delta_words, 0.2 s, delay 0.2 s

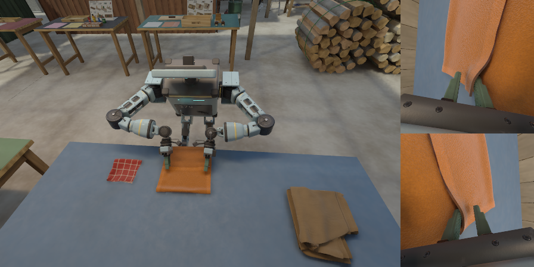R -224 903 606, 5 67 -74, -5 -73 -68, 26. L 0 903 587, -17 66 -73, 6 75 66, 26. Base. Camera 1736, -3 72 69, 100 4 0

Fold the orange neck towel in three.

R right 2 up 5 away 21 tipaway 2 open 6 L right 2 up 5 away 21 tipaway 2 open 6 B500500500
